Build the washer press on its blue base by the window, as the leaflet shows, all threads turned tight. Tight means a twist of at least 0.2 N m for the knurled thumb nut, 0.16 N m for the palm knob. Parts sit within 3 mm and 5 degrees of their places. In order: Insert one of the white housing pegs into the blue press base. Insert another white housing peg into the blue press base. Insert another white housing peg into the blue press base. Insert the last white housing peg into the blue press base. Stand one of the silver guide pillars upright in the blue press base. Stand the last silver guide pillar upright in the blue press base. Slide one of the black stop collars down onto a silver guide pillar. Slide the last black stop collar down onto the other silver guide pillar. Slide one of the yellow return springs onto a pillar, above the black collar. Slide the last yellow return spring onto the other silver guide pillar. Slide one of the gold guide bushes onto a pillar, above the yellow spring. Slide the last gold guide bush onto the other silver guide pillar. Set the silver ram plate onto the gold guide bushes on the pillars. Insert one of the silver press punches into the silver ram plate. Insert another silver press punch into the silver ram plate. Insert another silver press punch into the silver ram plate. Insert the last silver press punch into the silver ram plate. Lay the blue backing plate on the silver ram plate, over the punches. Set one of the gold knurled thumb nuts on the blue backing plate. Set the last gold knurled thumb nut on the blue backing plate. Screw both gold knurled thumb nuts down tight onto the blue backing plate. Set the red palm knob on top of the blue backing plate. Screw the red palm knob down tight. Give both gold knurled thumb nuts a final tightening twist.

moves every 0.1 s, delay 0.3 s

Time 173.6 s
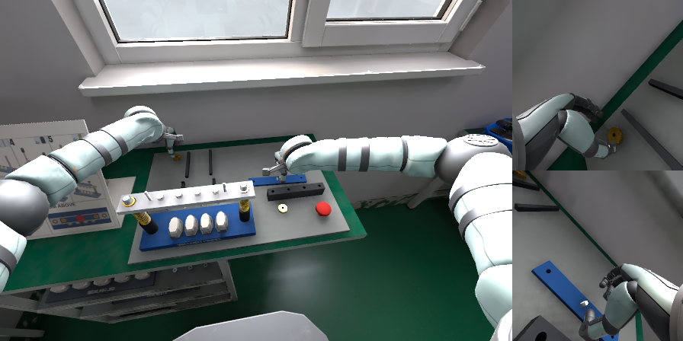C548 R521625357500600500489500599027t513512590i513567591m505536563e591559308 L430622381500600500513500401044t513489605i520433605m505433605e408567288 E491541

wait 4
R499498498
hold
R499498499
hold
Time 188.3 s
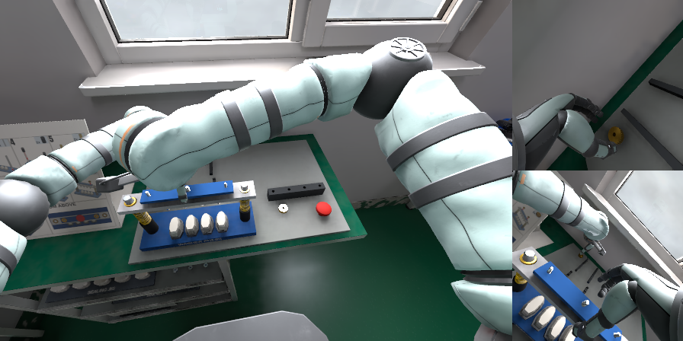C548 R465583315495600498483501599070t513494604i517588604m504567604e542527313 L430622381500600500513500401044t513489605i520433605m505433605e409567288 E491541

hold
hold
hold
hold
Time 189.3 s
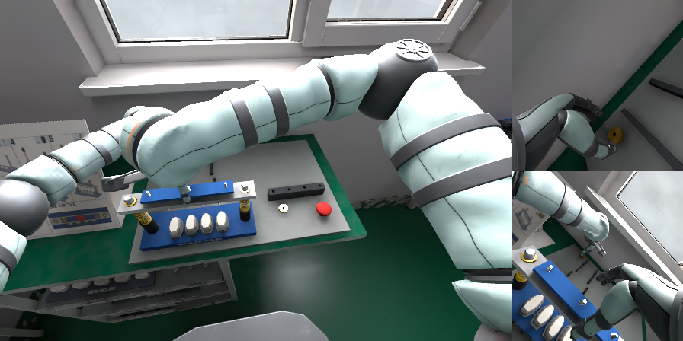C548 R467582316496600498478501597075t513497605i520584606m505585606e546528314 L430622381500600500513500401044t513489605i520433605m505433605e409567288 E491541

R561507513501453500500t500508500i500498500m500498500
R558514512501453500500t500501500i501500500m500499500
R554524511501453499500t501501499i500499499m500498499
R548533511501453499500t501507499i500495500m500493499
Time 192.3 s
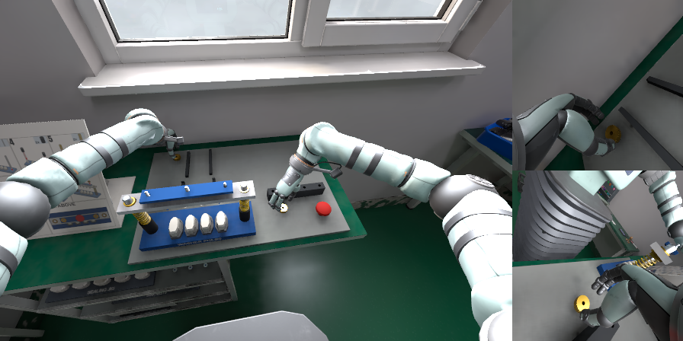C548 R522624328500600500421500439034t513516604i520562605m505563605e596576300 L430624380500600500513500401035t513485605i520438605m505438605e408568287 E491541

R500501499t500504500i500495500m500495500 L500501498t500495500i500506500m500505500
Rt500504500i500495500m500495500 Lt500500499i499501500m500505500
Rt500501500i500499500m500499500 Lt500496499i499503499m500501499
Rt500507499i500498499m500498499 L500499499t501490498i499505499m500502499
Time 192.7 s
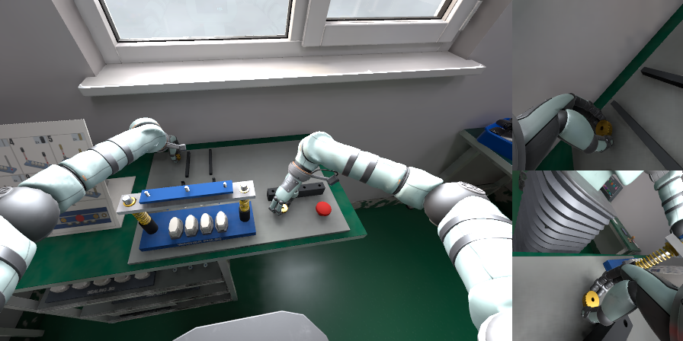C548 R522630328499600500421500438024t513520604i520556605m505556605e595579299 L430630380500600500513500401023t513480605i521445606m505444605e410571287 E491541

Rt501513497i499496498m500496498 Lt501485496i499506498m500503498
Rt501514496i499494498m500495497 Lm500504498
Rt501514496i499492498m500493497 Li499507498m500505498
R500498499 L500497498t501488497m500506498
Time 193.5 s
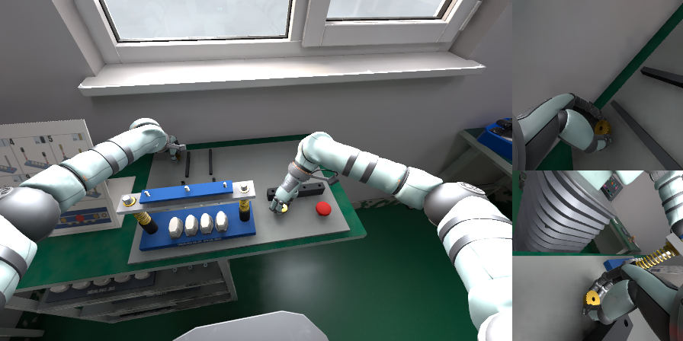C548 R522630328500600500421500438019t513522604i520554605m505554605e595579299 L430630380500600500513500401020t513477604i520446606m505445605e410571287 E491541

R492446496 L506457468500513499500t502486497i499508498m500507498
R485441495500499500500 L507456458500516499500e462478478
R478441493 L508458452499517500500
R471446491 L509460450499517500500t502486496
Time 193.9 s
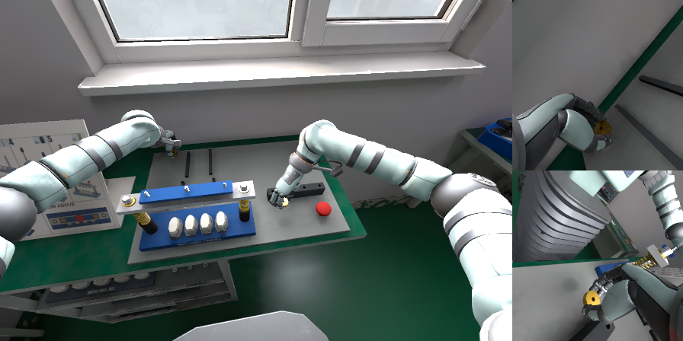C548 R521619328500600501421500438019t513522604i520554605m505554605e596573301 L431620376499600500506500400020t512478604i520447606m505445605e402567284 E491541

R464450490499499500500 L510462448499517499500
R457458488 L510464447499517499500
R453466486500499500500 L510466446499517500500
R454478486 L510468445498517500500
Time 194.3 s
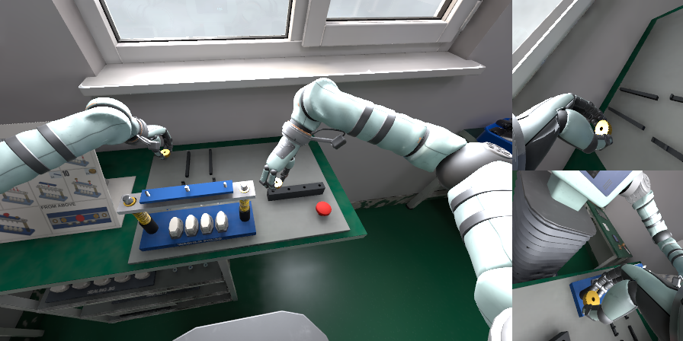C548 R512594326500600501422500438019t513522604i520554605m505554605e592560308 L435602356499600501481501402019t513478605i521447606m506446605e386557273 E491541

R459491488 L511469445498517500500
R472501491 L511474448499515499500
R486506495 L510480454499511499500
R496506498 L509490466499507500500
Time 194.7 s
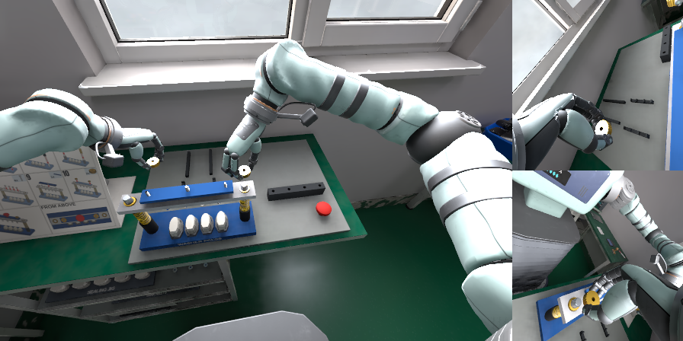C548 R493579320501600500423501436019t513522604i520554605m505554605e576551315 L439588333499600501457501410019t513478604i521447606m506446605e376547260 E491541

L506498479
L503501490
L502501496
hold
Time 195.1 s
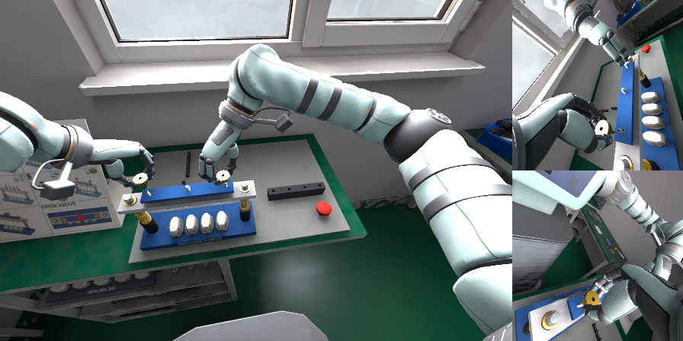C548 R484581318500600500423500436019t513522604i520554605m505554605e568552316 L443580314500600501442501418019t513478604i521447606m506446605e371540249 E491541

R501499499
hold
hold
hold
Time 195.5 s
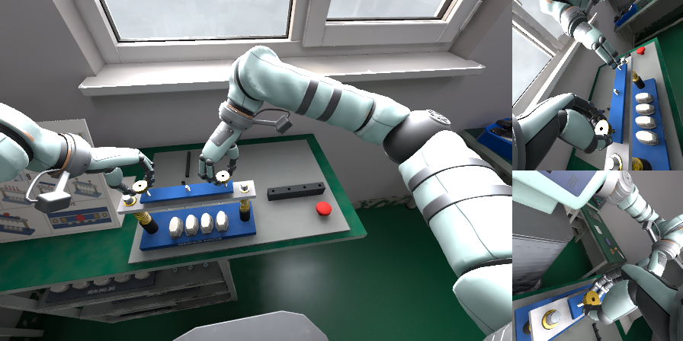C548 R484581318500600500423500436019t513522604i520554605m505554605e569553316 L444581311500600500442500419019t513478604i521447606m506446605e371540248 E491541

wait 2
R502499499
hold
L501499500
Lt503486496m499507497
L501498499
hold
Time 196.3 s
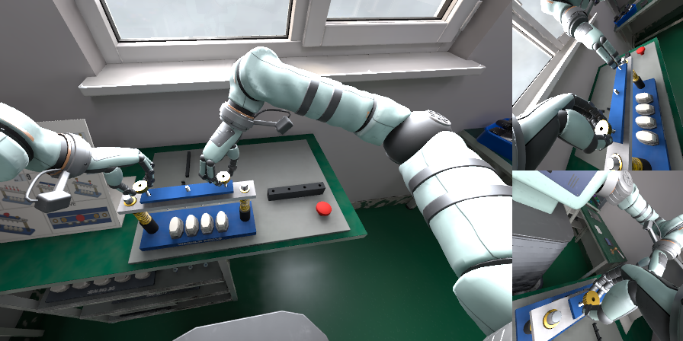C548 R484581318500600500423500436019t513522604i520554605m505554605e569553316 L444581311500600500442500419019t513478604i521447606m506446605e371540248 E491541

R502499499500500499500 L502499499499500499500
R502499499499500498500 L502500500498500499500
R501500499499500498500 L502501500498500499500
R501502499499500498500 L503502500498500498500
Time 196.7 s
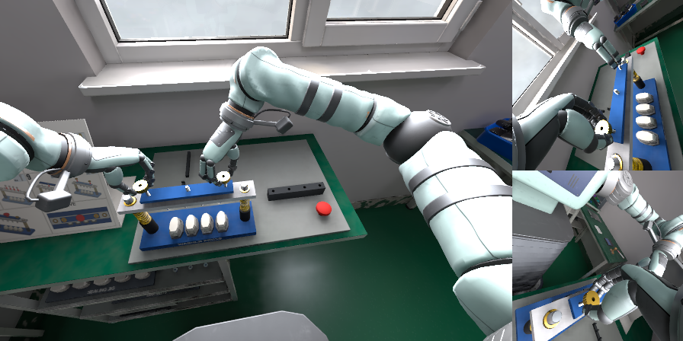C548 R484581318500600500423500436019t513522604i520554605m505554605e569553316 L444581311500600500442500419019t514478605i521447606m505446605e371540248 E491541

R502503498 L502504500
R502505498 L501505499
R501506499 L501506499
R501506499 L501506499
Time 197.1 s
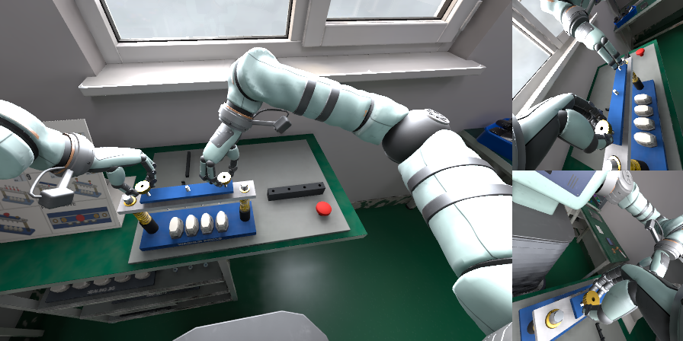C548 R485582318503600499423502437019t513522604i520554605m505554605e568552316 L444583312502600497442499419019t514478605i521447606m505446605e371541249 E491541

R501504499 L501503499
hold
L501500499
hold
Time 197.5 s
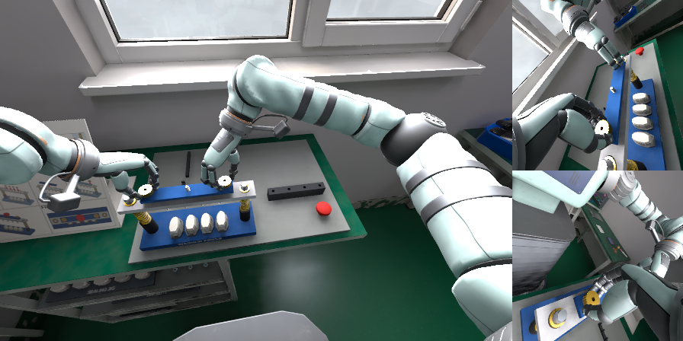C548 R485585318503600499423502436019t513522604i520554605m505554605e568554316 L444586312503600497442499419019t514478605i521447606m505446605e371543249 E491541

Lt500486496i498508497m500506498
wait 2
R501499499500510500500 L501500499500510500500
R501499500500522500500 L501500499500522500500
R502500500500537500500 L501500499500536501500
R502500500500551500500t503514496e528491494 L501500499500548501500
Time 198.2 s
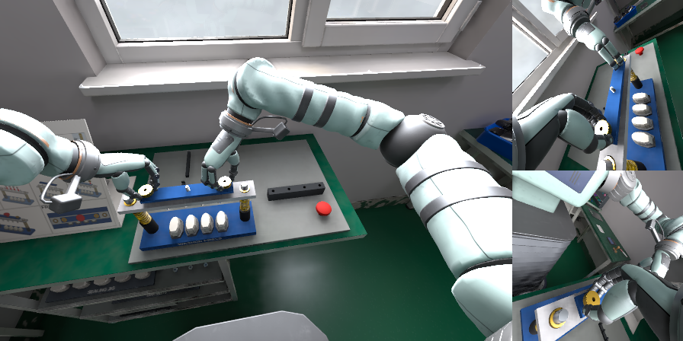C548 R484586318503600499423502437019t513522604i520553605m505554605e568555316 L444586312503600497442499419019t513478604i520447605m505446605e371543249 E491541

R502499501501557500500 L501500499500553500500
R503500500500557500500 L502500499499555500500
R502500499500557500500e498477501 L501500498500555500500
R502499500500558500500 L501500499500551500500
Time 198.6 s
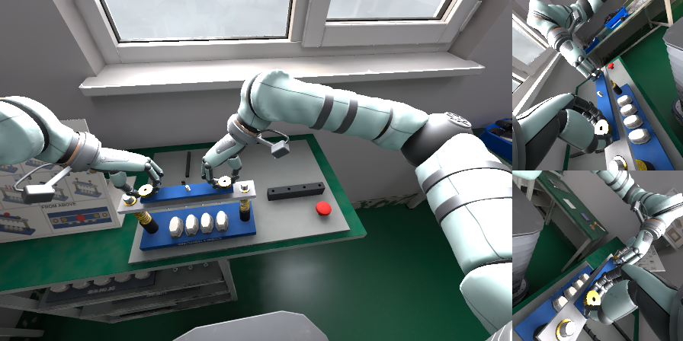C548 R484586318503600497401502486019t513522604i520553605m506555605e577552315 L444586312500600496409498458019t513478604i520447605m505446605e372547253 E491541

R502499499501558500500 L501499499500532500500
R502499499501558500500 L501499499500512500500
R501499498501558500500
R501499499501554499500
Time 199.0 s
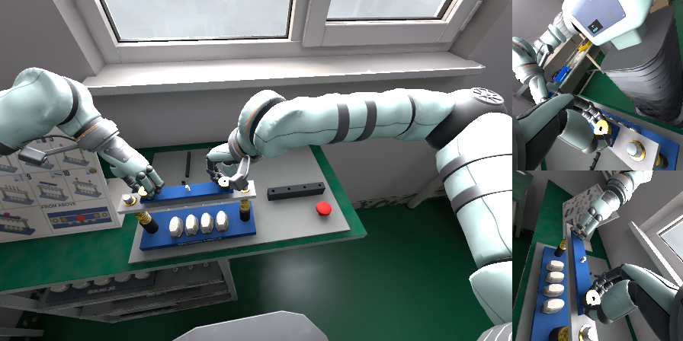C548 R485586318500600495426503567019t514523604i521554605m506555605e577541315 L444586312498600497407499536019t513478604i520447605m505446605e381552268 E491541

R502498499501534499500
hold
hold
R502499500t500513497i498492498m500494499
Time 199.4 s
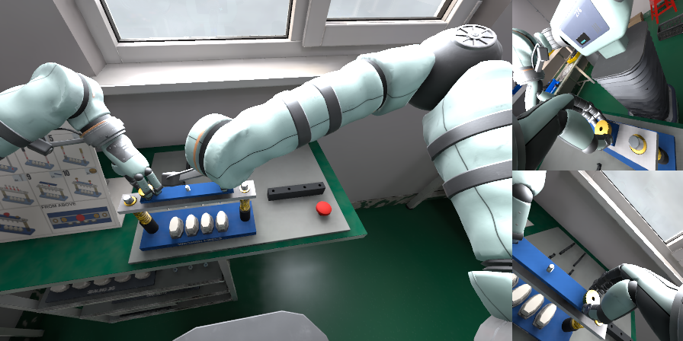C548 R485586318497600498502502600019t515522604i521554605m505554605e556522314 L444586312498600497411499546019t513478604i520447605m505446605e383552270 E491541

hold
Rt499511498i499494499m500496499 L501500499t500489498i499506499m500504499
R501499499500498501500t500504499i500498499m500499499 L501500499500498501500t500496500i500502500m500502500
R502499499500496501500t500500499i500501500m500501500 L501500499500496501500t500501500i500499500m500499500
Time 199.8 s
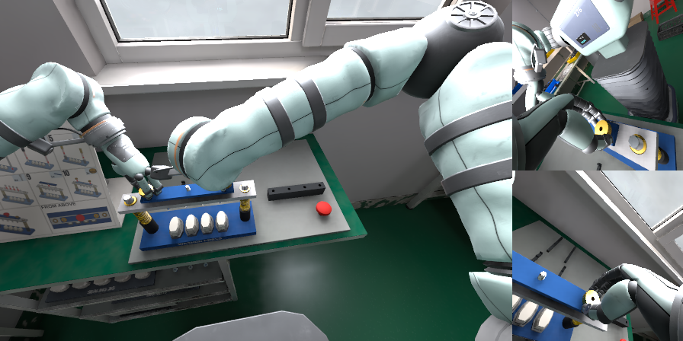C548 R485586318497600499513501599019t515522604i520553605m506553605e553519312 L445586312497600497411499546019t513478604i520447605m505446605e383552270 E491541

R502499499500493500500t500499500i500502500m500502500 L501499499501494500500m500499500
R501499499500488499500t500499500i500502500m500502500 L501499499501489499500t500501500i500498500m500498500
R500499499500472499500t500498500i500503500m500503500 L501499499500472500500t500502500i500497500m500498500
R500498498500455500500t499496500i500506500m500505500 L501498499500455500500t500505500i500493500m500495500
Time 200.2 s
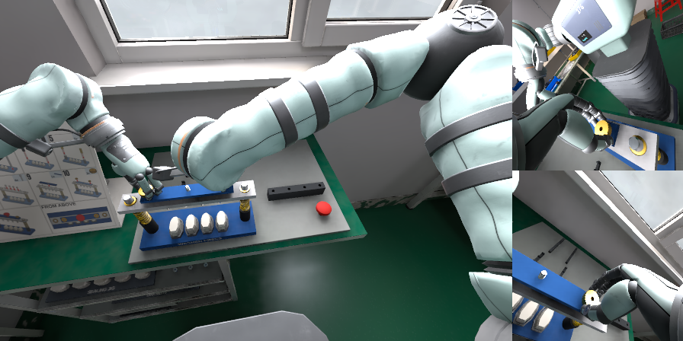C548 R485586318497600499508501600022t516520604i521555606m506554605e554520313 L444586311497600497409499542022t513480605i520446606m505445605e382552269 E491541

R501498499500448500500t498496500m500505500 L501497499501447500500t500503500m500494500
R502498499501446500500t498499500 L501497499502446500500
R501498499501445501500 L500497499502446500500m500498500
R501498500500445501500t499501500i499500500e524533495 L500497499501447500500
